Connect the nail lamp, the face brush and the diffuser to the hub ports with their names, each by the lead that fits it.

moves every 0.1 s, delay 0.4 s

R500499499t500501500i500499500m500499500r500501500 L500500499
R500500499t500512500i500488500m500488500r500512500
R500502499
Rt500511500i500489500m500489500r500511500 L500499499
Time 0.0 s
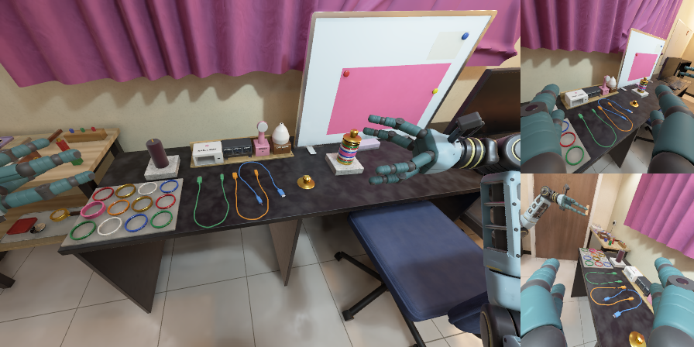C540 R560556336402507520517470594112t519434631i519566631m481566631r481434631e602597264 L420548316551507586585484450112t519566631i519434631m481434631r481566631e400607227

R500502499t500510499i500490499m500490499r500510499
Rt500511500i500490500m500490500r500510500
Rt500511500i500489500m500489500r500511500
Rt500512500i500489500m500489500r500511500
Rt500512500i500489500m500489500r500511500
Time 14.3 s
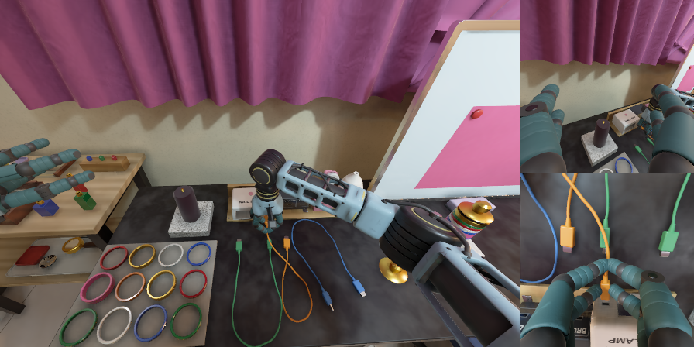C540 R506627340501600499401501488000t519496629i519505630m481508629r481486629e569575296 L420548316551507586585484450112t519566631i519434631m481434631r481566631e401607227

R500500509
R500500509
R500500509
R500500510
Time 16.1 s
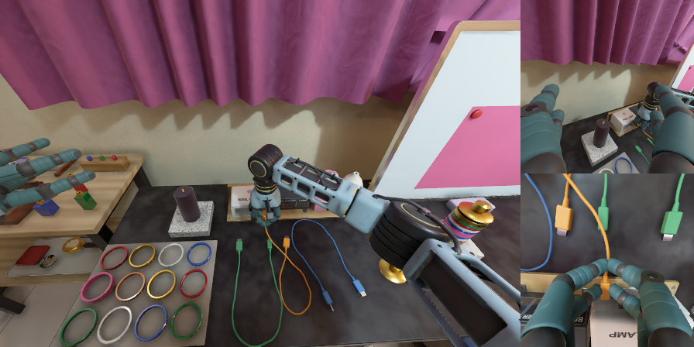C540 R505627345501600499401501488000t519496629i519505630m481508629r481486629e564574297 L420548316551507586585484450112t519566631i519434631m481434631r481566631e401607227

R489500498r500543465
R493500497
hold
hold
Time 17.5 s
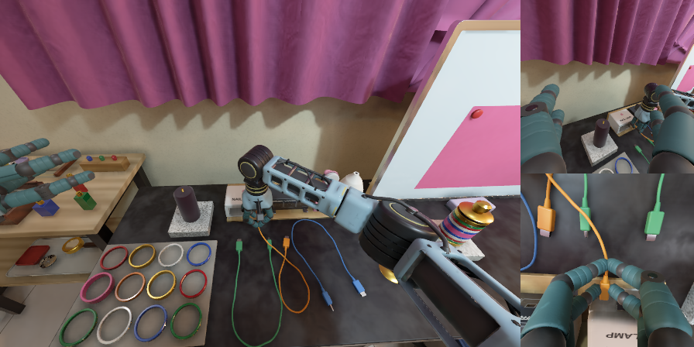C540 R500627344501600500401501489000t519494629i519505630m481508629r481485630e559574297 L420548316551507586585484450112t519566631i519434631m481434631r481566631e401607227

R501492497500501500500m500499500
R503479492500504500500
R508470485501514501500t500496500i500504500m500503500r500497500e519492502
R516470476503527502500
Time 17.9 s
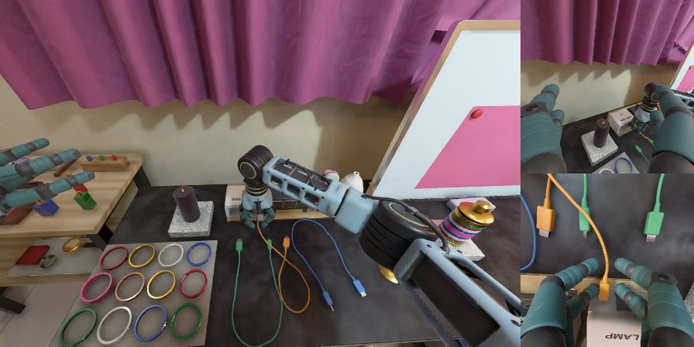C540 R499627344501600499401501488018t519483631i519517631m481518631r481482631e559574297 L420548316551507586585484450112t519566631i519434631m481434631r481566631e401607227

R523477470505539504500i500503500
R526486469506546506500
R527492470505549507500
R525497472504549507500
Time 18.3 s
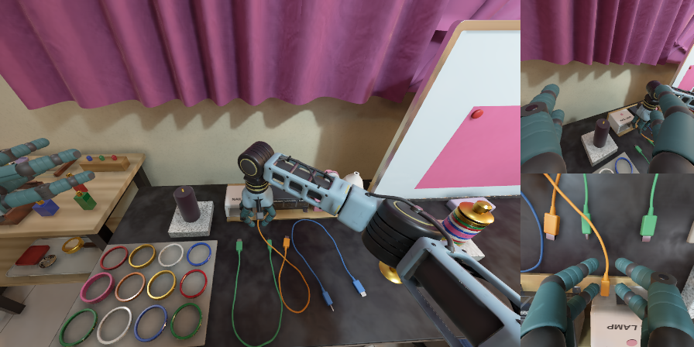C540 R500622342501600500400501493019t519482631i519518631m481518631r481482631e562573297 L420548316551507586585484450112t519566631i519434631m481434631r481566631e401607227

R524499474503549508500
R523500475502550508500
R523501476501550508500
R522501477499549508500
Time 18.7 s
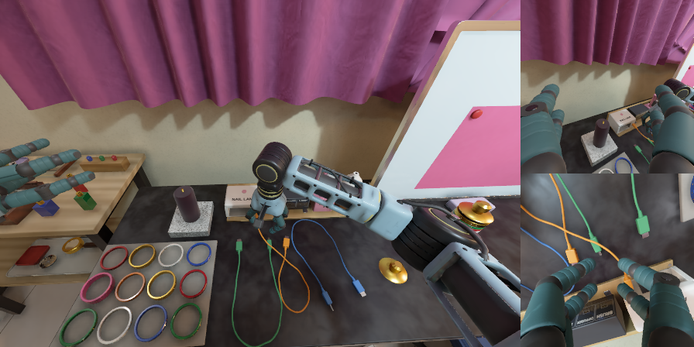C540 R508616332496600508411493545026t519479631i519521631m481521631r481479631e579577293 L420548316551507586585484450112t519566631i519434631m481434631r481566631e401607227

R521501478498549508500e523506485
R521501478497549507500e523501487
R521501477495549506500e522497489
R521501477494549505500e520495490
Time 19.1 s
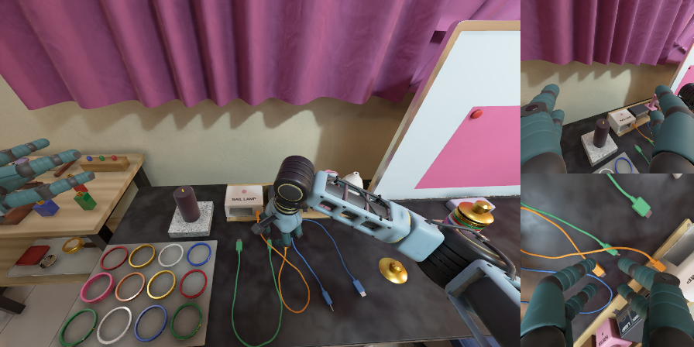C540 R515616325493599514444485581026t519479631i519521631m481521631r481479631e586582289 L420548316551507586585484450112t519566631i519434631m481434631r481566631e401607227

R521500477493549504500e521490491
R522500477493549504500e519489491
R523500476492549503500e520492489
R524501475492550502500e521491488
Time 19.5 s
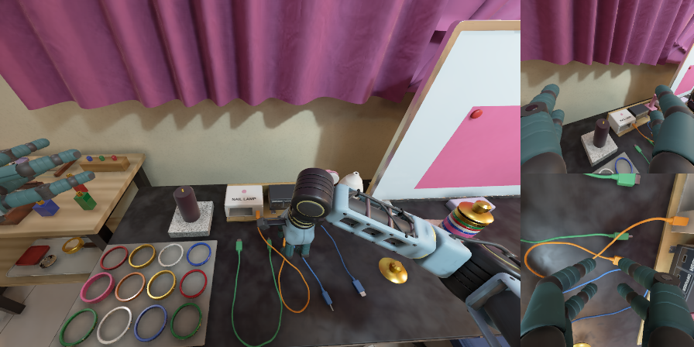C540 R522616317493599515503485599026t519479631i519521631m481521631r481479631e595583283 L420548316551507586585484450112t519566631i519434631m481434631r481566631e401607227

R526502474492550501500e521493485
R528504471493550501500
R527510471494544501500
R523518475496533500500
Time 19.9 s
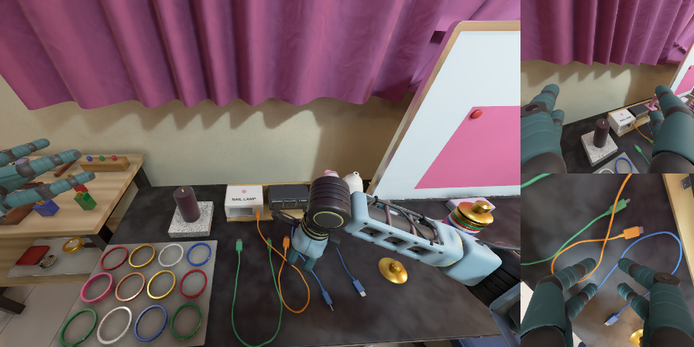C540 R528616311496599511550492586026t519479631i519521631m481521631r481479631e601581280 L420548316551507586585484450112t519566631i519434631m481434631r481566631e401607227

R516520482498521500500
R509514490
hold
R501502499
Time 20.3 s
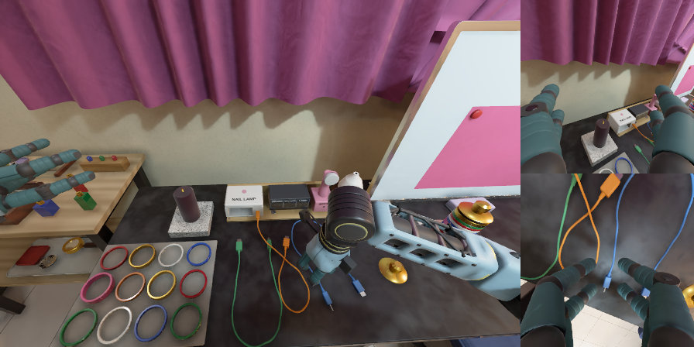C540 R538619301499600505590499543026t519479631i519521631m481521631r481479631e610580272 L420548316551507586585484450112t519566631i519434631m481434631r481566631e401607227

hold
hold
hold
hold
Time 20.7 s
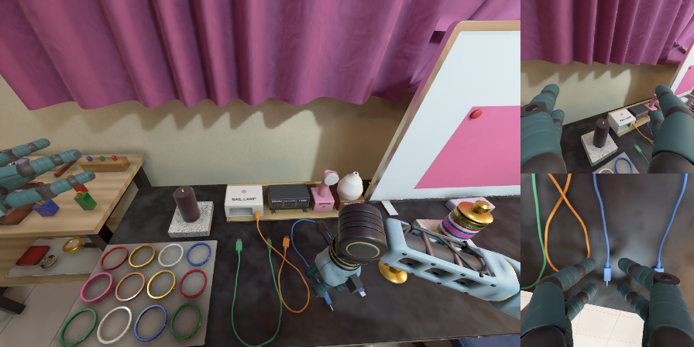C540 R541623298499600504595500530026t519479631i519521631m481521631r481479631e612581269 L420548316551507586585484450112t519566631i519434631m481434631r481566631e401607227

R500510501499501500500
R500521502499502500500
R500527501
R501525501
R501520500
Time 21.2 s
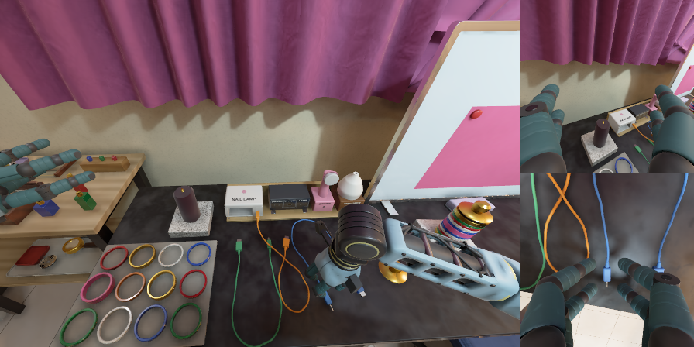C540 R541623298499600504595500530026t519479631i519521631m481521631r481479631e612581269 L420548316551507586585484450112t519566631i519434631m481434631r481566631e401607227

R501515499
R500509499
hold
R500503499
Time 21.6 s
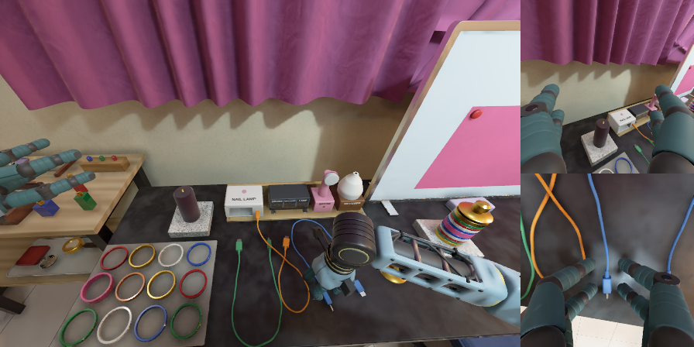C540 R541631298499600502596500529026t519479631i519521631m481521631r481479631e611583268 L420548316551507586585484450112t519566631i519434631m481434631r481566631e401607227

Rt500506500i500495500m500495500r500505500
hold
Rt500506500i500495500
Rt500506500i500495500m500495500r500505500
Rt500506500i500495500m500495500r500505500
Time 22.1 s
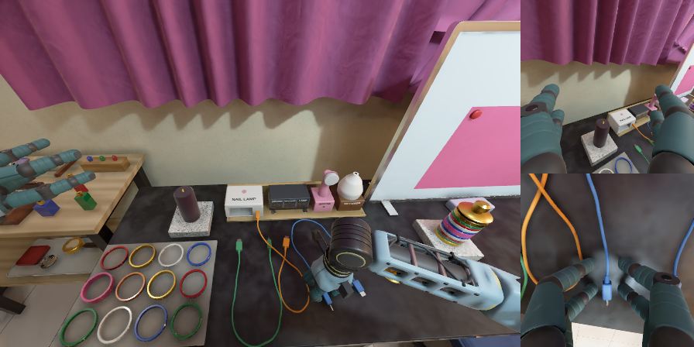C540 R541634299500600502596500529026t519479631i519521631m481522631r481479631e611584267 L420548316551507586585484450112t519566631i519434631m481434631r481566631e401607227

Rt500506500i500495500m500495500r500505500
Rt500506500i500495500m500495500r500506500
Rt500506500i500495500m500495500
Ri500495500m500495500r500506500
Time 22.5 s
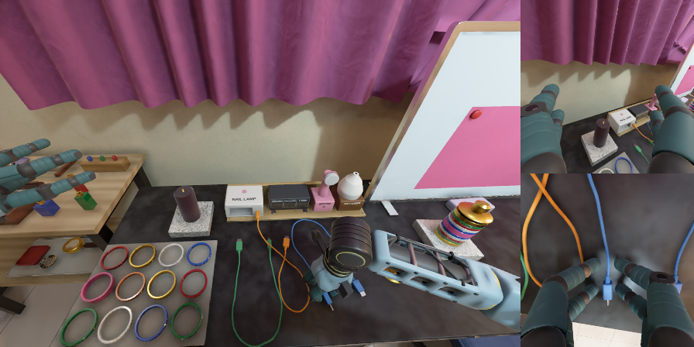C540 R541634299499600502596500529014t519486631i519516631m481518631r481481631e611584267 L420548316551507586585484450112t519566631i519434631m481434631r481566631e401607227

Rt500506500i500495500m500495500r500501500
Rt500506499i500494499m500495500r500501499
Rt500505499i500493499m500495500
Ri500492499m500500499
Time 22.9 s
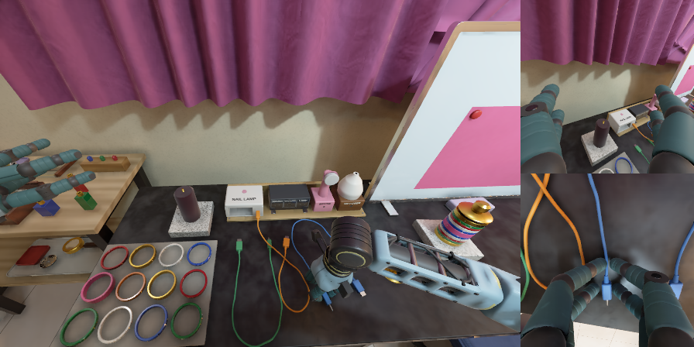C540 R541634299499600502596500529001t519493632i519510631m481513631r481482632e611584267 L420548316551507586585484450112t519566631i519434631m481434631r481566631e401607227

Rm500501500
R501502499t500516491i500478487m500480489r500521491
R501499499t500529481i500462470m500463474r500538477
R501493499t500536470i500453452m500454457r500547462
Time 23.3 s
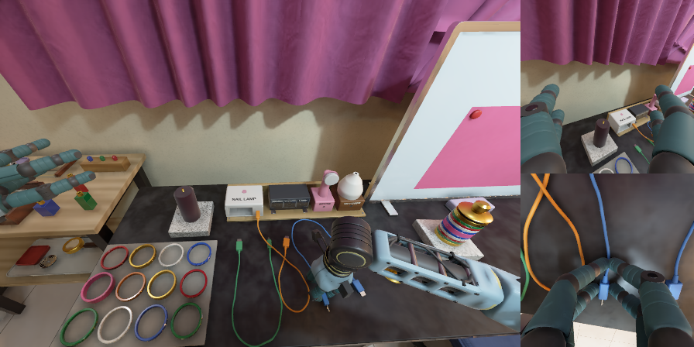C540 R541634299499600502596500529000t519495633i519508632m481509631r481481631e611584267 L420548316551507586585484450112t519566631i519434631m481434631r481566631e401607227

R500484499t500535471i500454453
R500478499t500534472
R500482499
Rm500457458
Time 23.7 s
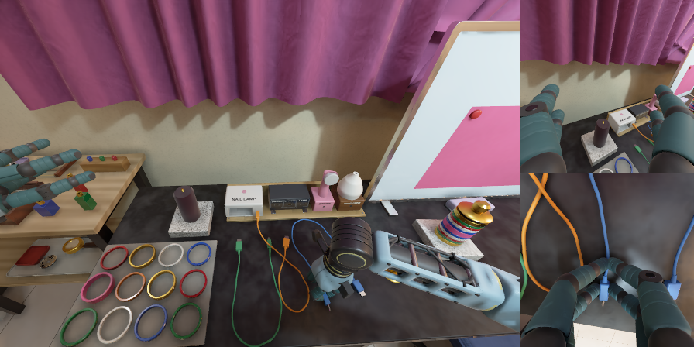C540 R541634299499600503596500529000t519496632i519506632m481507630r481484630e611584267 L420548316551507586585484450112t519566631i519434631m481434631r481566631e401607227

hold
hold
hold
R512489503500490500500
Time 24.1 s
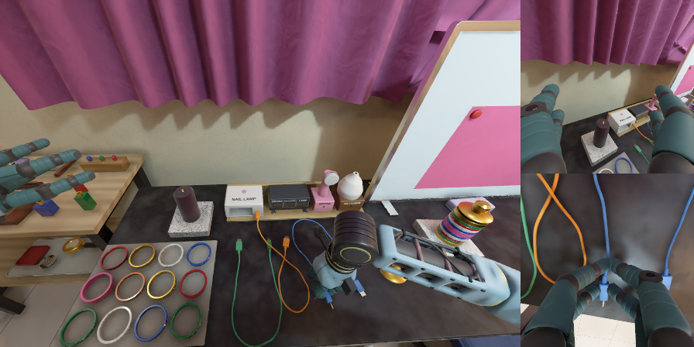C540 R541628298499600503596500529000t519498631i519506632m481506630r481484630e611583268 L420548316551507586585484450112t519566631i519434631m481434631r481566631e401607227

R523478507500478500500
R530472510500464499500
R530472511500456499500
R527476513500451498500e514476493
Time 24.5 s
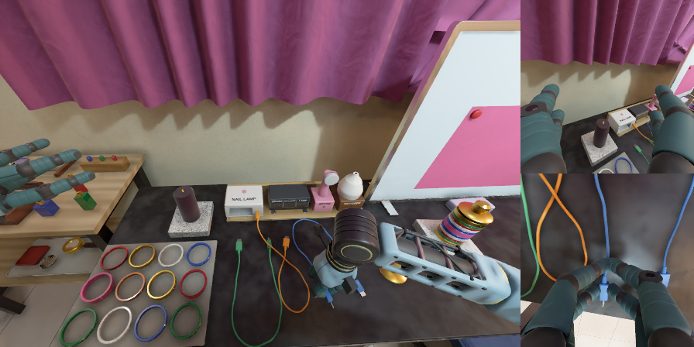C540 R541628298499600503596500529000t519498631i519506632m481506630r481484630e611583268 L420548316551507586585484450112t519566631i519434631m481434631r481566631e401607227

R524480515501449498500
R520484517501448498500
R518487519502448498500
R515490521502448498500
